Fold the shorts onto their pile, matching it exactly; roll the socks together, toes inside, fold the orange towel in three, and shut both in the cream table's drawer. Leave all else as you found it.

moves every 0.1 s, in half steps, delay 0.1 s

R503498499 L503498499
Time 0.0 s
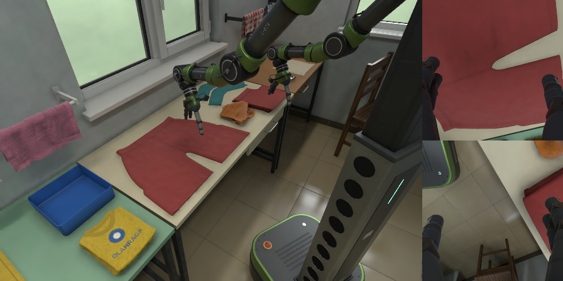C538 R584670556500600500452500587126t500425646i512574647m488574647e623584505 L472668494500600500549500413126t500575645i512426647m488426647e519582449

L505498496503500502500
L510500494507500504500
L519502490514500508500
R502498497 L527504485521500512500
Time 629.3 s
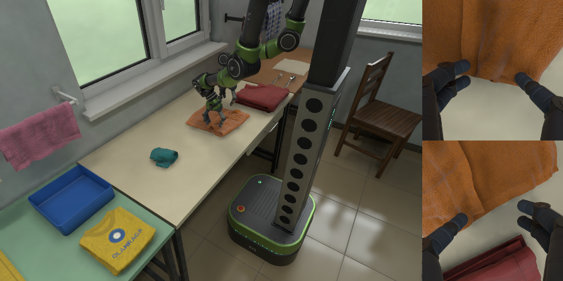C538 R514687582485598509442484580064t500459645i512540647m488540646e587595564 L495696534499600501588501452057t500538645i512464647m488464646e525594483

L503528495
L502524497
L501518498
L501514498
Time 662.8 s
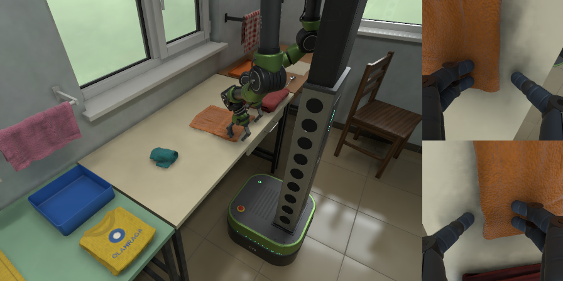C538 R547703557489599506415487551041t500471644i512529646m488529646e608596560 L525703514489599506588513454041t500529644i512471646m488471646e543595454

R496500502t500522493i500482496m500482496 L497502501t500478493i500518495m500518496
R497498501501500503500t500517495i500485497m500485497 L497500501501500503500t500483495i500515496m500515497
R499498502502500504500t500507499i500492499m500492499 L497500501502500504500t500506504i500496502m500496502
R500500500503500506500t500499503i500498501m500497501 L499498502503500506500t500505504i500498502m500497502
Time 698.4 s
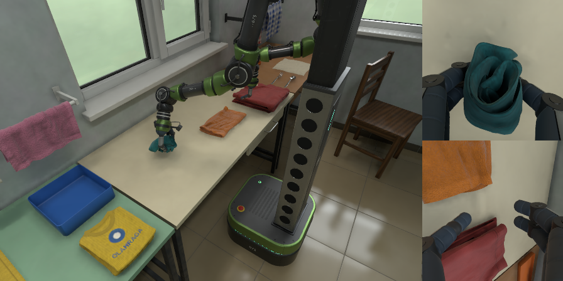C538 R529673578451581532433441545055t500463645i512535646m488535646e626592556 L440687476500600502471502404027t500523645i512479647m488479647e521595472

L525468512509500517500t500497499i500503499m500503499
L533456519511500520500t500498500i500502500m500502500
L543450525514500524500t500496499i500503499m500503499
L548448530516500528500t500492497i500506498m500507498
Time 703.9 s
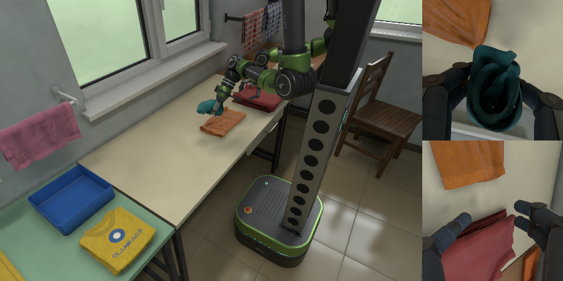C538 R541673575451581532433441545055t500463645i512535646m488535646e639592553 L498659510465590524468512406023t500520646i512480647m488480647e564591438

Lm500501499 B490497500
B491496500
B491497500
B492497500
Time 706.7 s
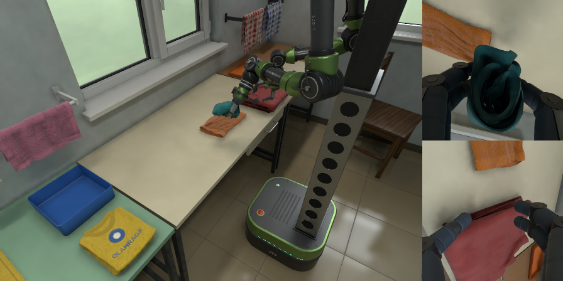C538 R560673571451581532433441545055t500463645i512535646m488535646e656592548 L516659505465590524468512406023t500521645i512480647m488481647e582591434

B490497500
Lt500499500 B490497500
Lm500500501 B490496500
B490496500
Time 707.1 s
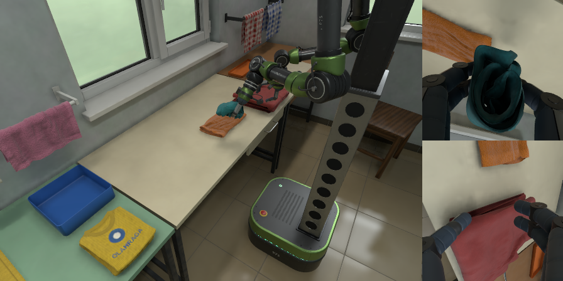C538 R565673569451581532433441545055t500463645i512535646m488535646e662592547 L521659504465590524468512406023t500521645i512480647m488480646e588591432

B491497500
B491497500
B491497500
B492497500
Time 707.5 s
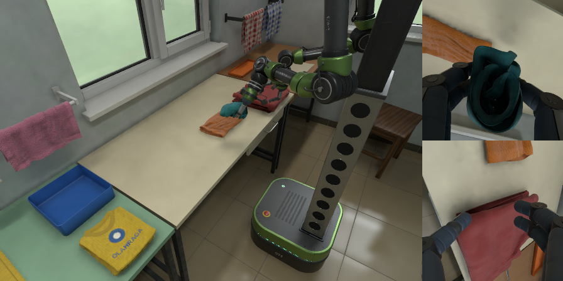C538 R569673568451581532433441545055t500463645i512535646m488535646e665592546 L525659503465590524468512406023t500520645i512480647m488480647e591591432

B492497500
B493497500
B494498500
B495498500
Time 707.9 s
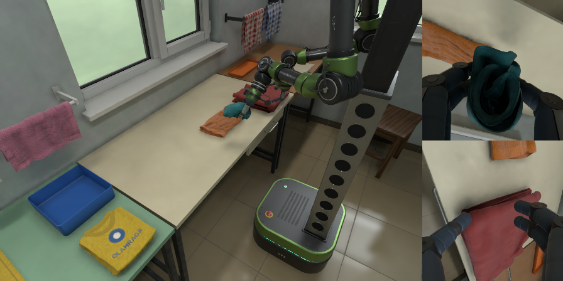C538 R573673567451581532433441545055t500463645i512535646m488535646e670592545 L529659502465590524468512406023t500520645i512480647m488480647e595591431

B495499500
B496499500
B497499500
hold
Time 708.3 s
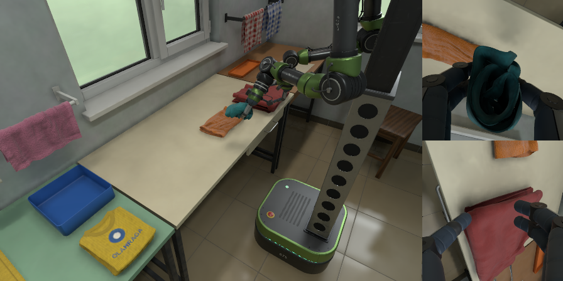C538 R575673567451581532433441545055t500463645i512535646m488535646e671592545 L531659501465590524468512406023t500520645i512480647m488480647e597591430

hold
B499500500
hold
B498499500
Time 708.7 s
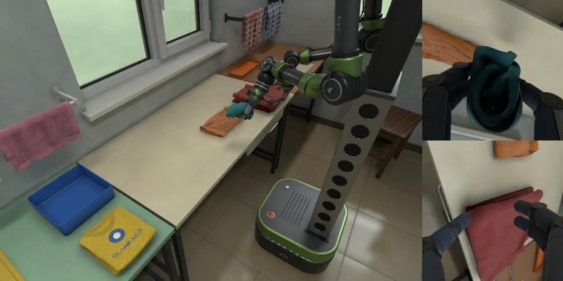C538 R575673567451581532433441545055t500463645i512535646m488535646e672592545 L531659501465591524468512406023t500520645i512480647m488480647e597591430

Lt500500501 B497499500
B495498500
B495498500
Lt500499500 B494498500
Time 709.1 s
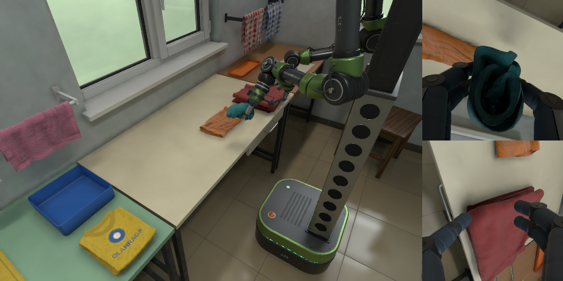C538 R576673566451581532433441545055t500463645i512535646m488535646e673592544 L532659501465591524468512406024t500521646i512480647m488480647e598591430

B494498500
Lt500499499 B493497500
B492497500
B491497500
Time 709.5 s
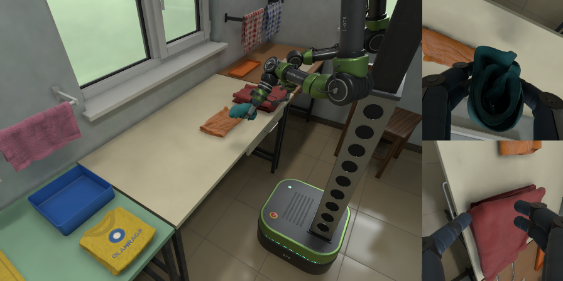C538 R579673566451581532433441545055t500463645i512535646m488535646e677592543 L536659500465590524468512406023t500520646i512480647m488480647e602591429

B491497500
B491497501
B491497501
B490497500
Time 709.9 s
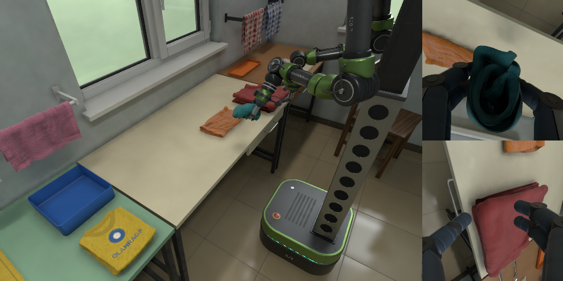C538 R584673565451581532433441545055t500463645i512535646m488535646e681592542 L540659499465590524468512406023t500520645i512480647m488480647e606591428

B490496499
B490496500
B490496500
B490497500
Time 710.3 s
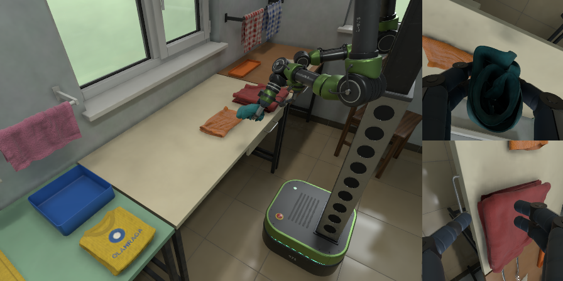C538 R588673563451581532433441545055t500463645i512535646m488535646e685592541 L544659498465590524468512406023t500520645i512480647m488480647e611591427

B491497500
B491497500
B491497500
Lt500501500 B492497500
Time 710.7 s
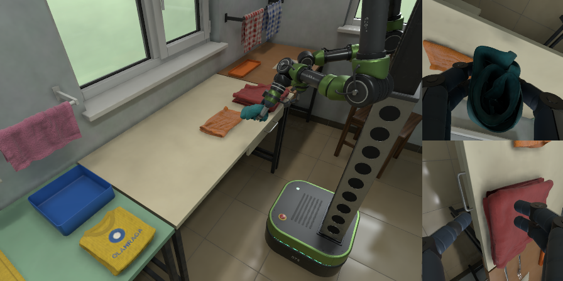C538 R592673563451581532433441545055t500463645i512535646m488535646e689592540 L548659497465590524468512406023t500520645i512480647m488480647e614591426

B493497500
B493498500
B494498500
Lt500499499 B495498500
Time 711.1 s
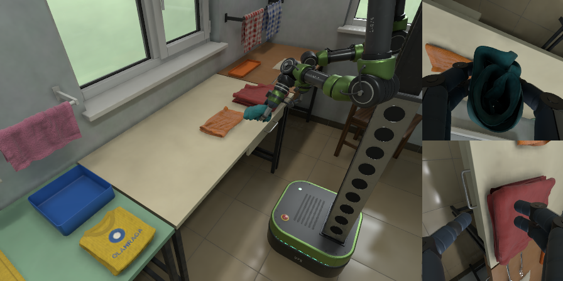C538 R596673562451581532433441545055t500463645i512535646m488535646e693592539 L552659496465590524468512406024t500521646i512480647m488480647e618591425

B496498500
B496499500
Lt500499500
hold
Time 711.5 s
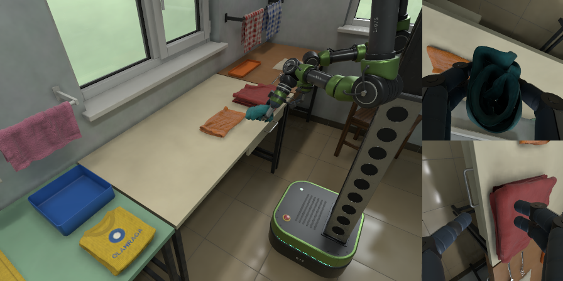C538 R598673561451581532433441545055t500463645i512535646m488535646e694592539 L554659495465590524468512406023t500521645i512480647m488480647e620591424

B498499500
B489496500
B476491500
B467488500
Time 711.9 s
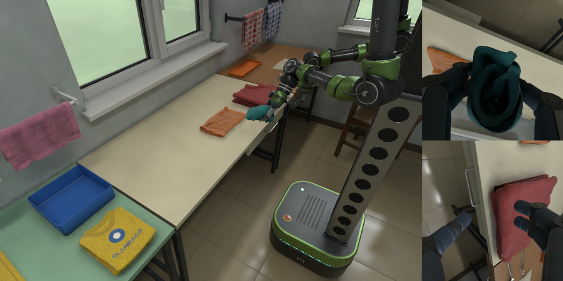C538 R599674561452581532432442545055t500463645i512535646m488535646e699592538 L556660495465591524468512406023t500520645i512480647m488480647e625591423

Lt500500501 B467489500
B477492500
hold
hold
